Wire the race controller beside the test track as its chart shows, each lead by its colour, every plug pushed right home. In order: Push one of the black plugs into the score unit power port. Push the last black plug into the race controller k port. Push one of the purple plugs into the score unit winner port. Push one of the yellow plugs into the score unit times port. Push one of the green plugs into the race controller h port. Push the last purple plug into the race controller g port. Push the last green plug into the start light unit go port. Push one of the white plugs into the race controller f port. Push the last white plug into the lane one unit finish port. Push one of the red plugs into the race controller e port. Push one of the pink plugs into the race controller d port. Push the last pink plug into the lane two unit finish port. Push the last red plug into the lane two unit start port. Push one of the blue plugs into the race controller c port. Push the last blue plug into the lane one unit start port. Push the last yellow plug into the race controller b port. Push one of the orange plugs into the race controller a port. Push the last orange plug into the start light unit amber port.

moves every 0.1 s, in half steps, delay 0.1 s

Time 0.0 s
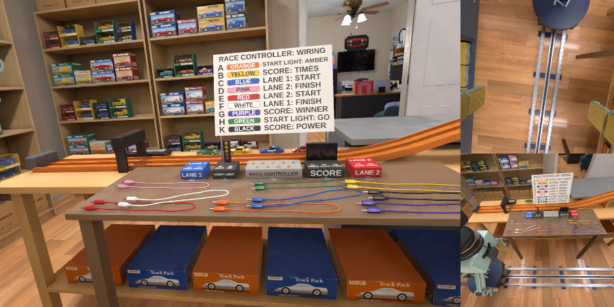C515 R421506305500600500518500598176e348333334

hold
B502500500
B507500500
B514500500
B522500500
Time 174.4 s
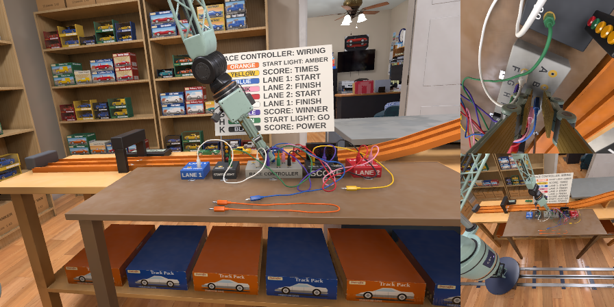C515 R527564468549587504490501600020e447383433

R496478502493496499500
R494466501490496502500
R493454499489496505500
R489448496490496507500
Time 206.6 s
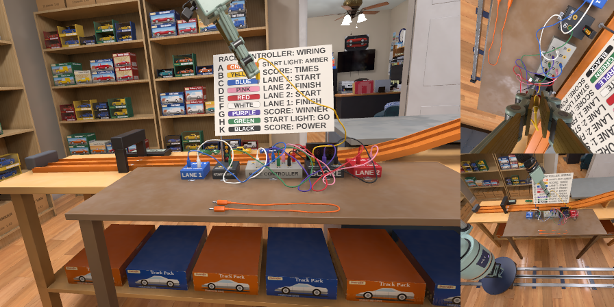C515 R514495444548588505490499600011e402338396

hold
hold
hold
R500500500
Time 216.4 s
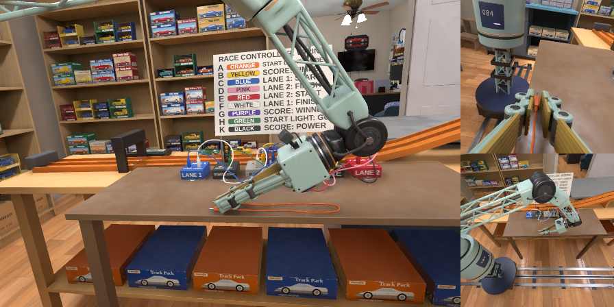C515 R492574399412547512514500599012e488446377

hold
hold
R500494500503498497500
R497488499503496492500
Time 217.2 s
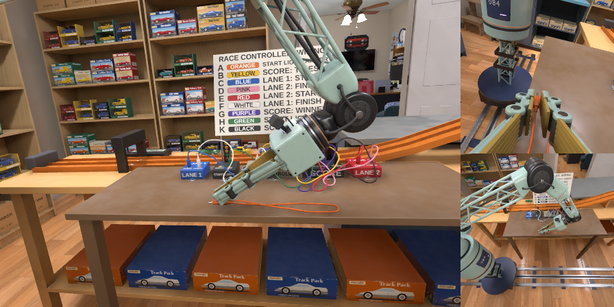C515 R491567399419558509506492600011e485432378

R504436518511482462500
R505434524513480461500
R506436532513480461500
R509438540515478460500
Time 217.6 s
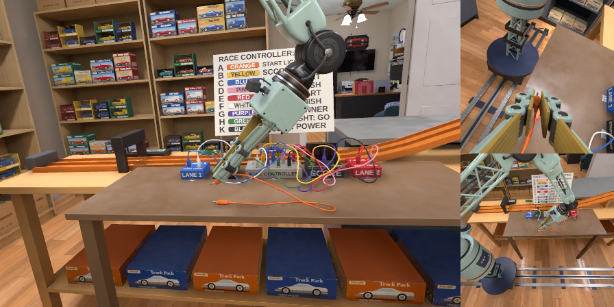C515 R492553404437578506488483598011e472402382

R512438545516478458500
R514444551515478456500
R517452556518478457500
R521462561518478457500
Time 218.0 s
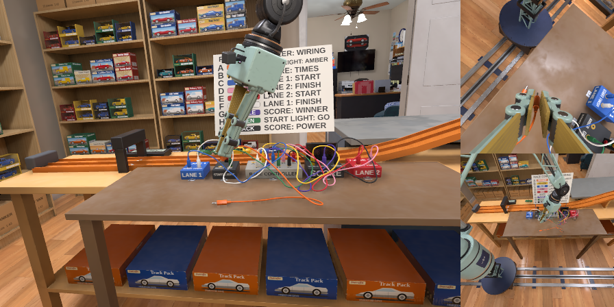C515 R494541414463593507466479592011e453376386

R523472564518478457500
R522480567518480457500
R525486568518480457500
R526490567518480459500
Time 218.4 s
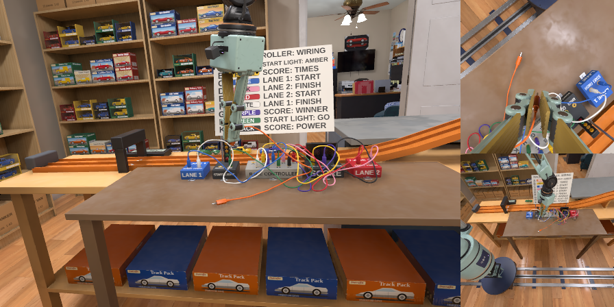C515 R499536428492599515445483582011e438361390

R526492565517482461500
R522496558515484466500
R521496556512488473500
R526498561510490478500
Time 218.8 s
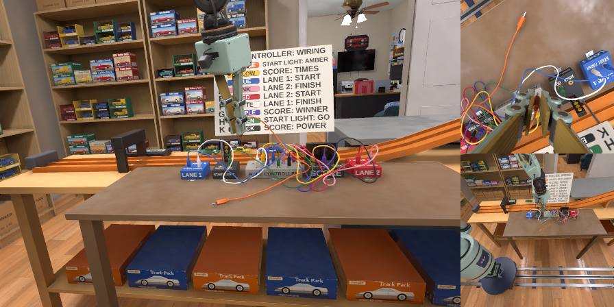C515 R504534442515595526431491571011e430356394

R525500570510490482500
R528504575510492482500
R529510577509492485500
R526522572508494488500
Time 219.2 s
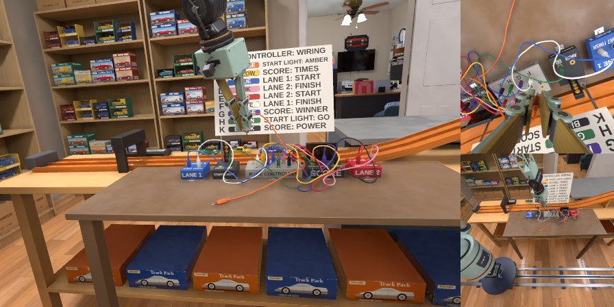C515 R509535456525591532425497566011e429358400

R521536554505496491500
R517542536506498493500
R512542521
R509536509505498497500
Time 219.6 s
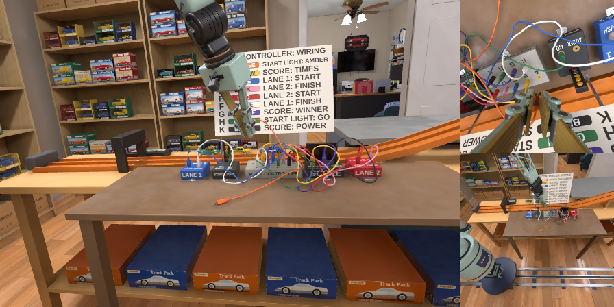C515 R512543466529589535423500564011e434365408

R502526504
R503512501
R500506500
hold
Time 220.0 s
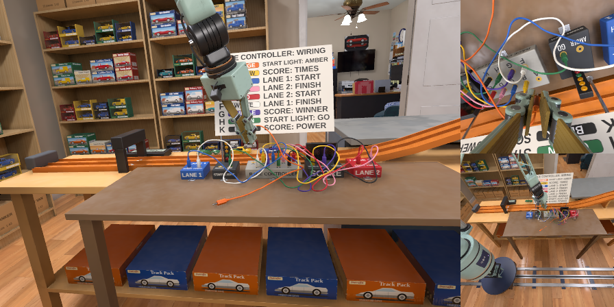C515 R513547467530588537423500563011e437369409

hold
hold
R500514500499500498500
R500528500
R501544502501500497500
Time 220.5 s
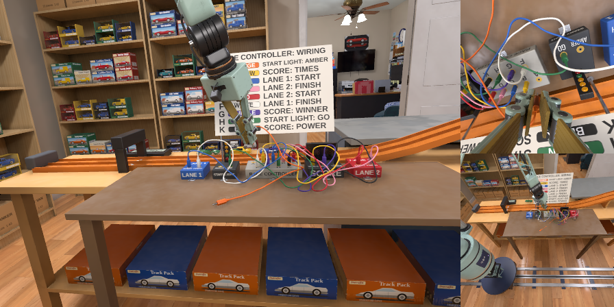C515 R512548467530588536423500563011e438370410

R500550500501500497500
R502544499
R500530500501502497500
R497518499
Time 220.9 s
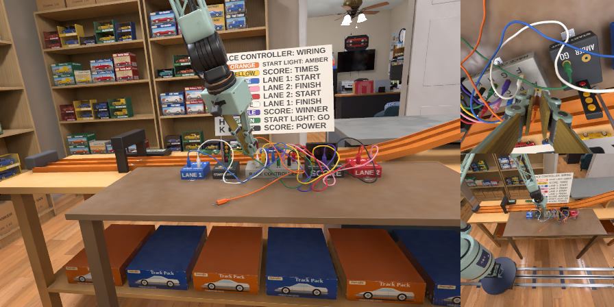C515 R513558467531588537423501563011e443377413

R500516500
R500516500
R500516500
R500516500
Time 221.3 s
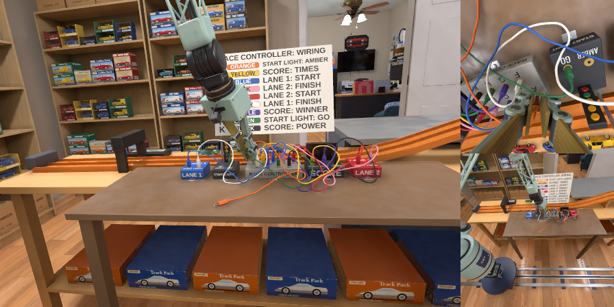C515 R512562467532587537423501564011e445380414

R499520498
R499522498
R499522498
hold
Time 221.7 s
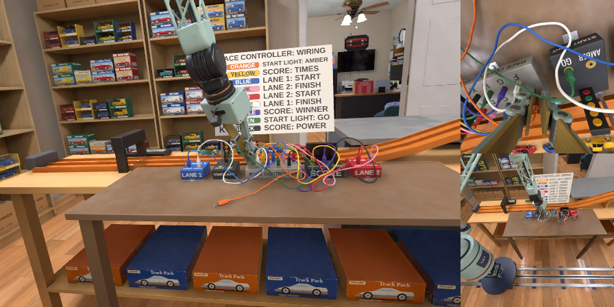C515 R513564467533587538423501564011e446381414

hold
R499510498
R499502498496500502510
R498502496496500502509
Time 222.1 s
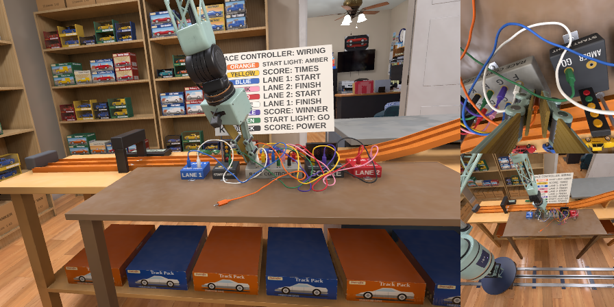C515 R513564467533586538423501564011e446381414

hold
R500500500
R500498500
R499494498503500501500
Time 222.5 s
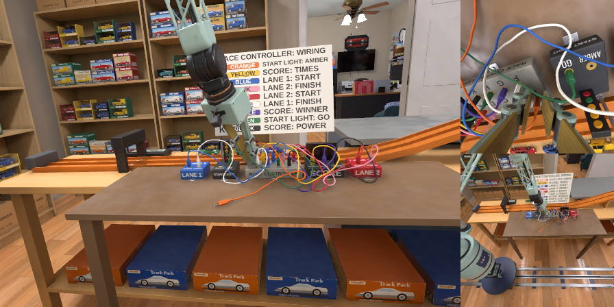C515 R513564467532587537423502564020e446381415

R499488498506500504500
R497474495510502507500
R497460493513502509500
R493446490511502510500
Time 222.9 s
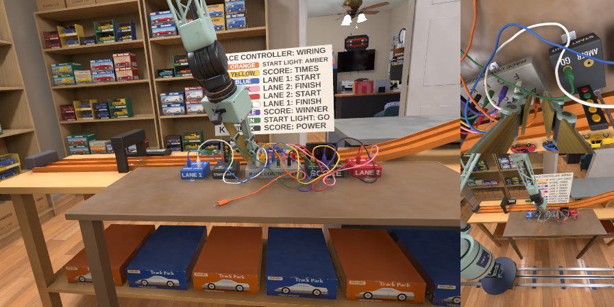C515 R512561466530587540423497564020e446379412

R492440488508502512500
R491436484503500512500
R490436478501500511500
R488442470497502512500
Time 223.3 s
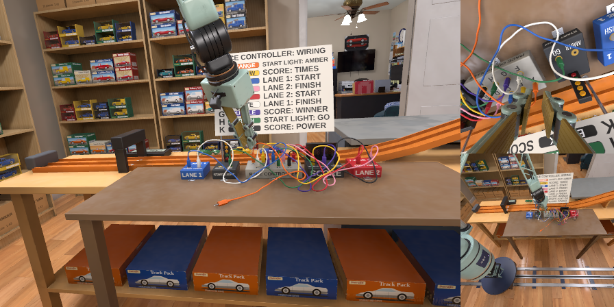C515 R511548464525586544425488565020e441370404

R486450460492504512500
R487462449490506511500
R484472441488508512500
R481484439485508511500
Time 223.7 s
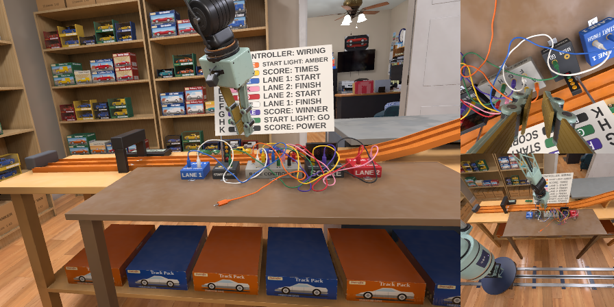C515 R508537455520590540428485568020e435361397

R480492437483506510500
R479500439481506511500
R479504444480508514500
R478506448480506518500
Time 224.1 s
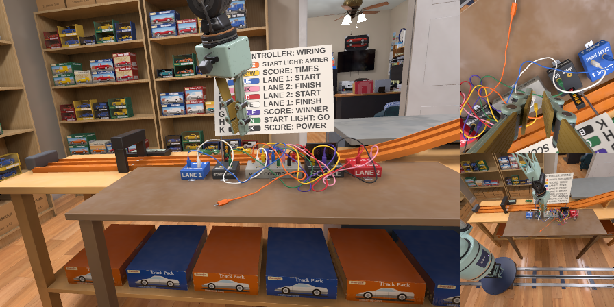C515 R504535442515594529433488573020e431356393

R480512447478506523500
R481518445473504528500
R484522446467504533500
R485528448463504539500
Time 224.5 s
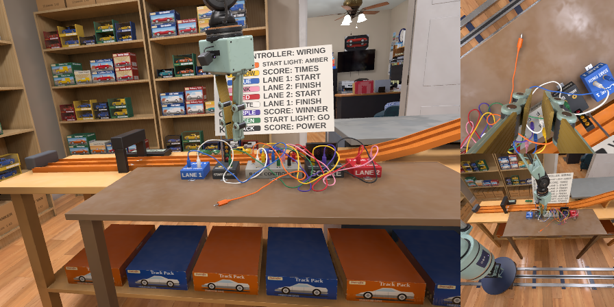C515 R500537431501599515438489578020e433358393

R487538449460502543500
R488544450461502544500
R490546459465502543500
R492548464467502539500
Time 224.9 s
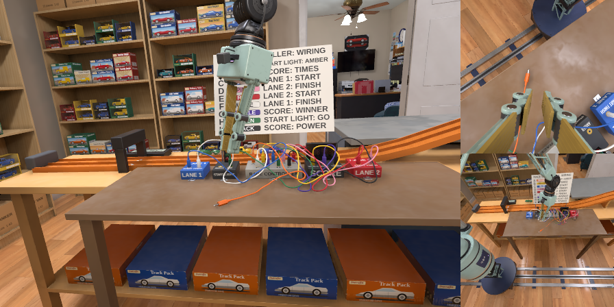C515 R497543419472595489443493582020e447375399

R494550472468502537500
R496552482469500534500
R497552488473500532500
R498550492475500531500
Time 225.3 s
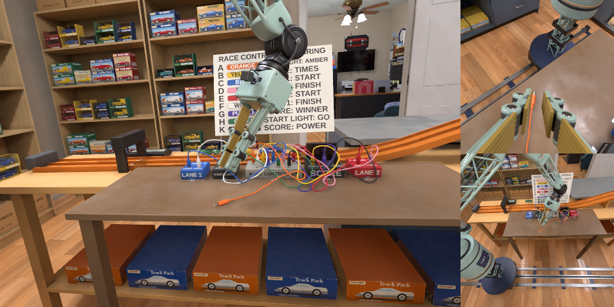C515 R496553413448580470446496584020e463401407

R501546497477500531500
R501542502479500527500
R499532503485500520500
R497520503491500513500
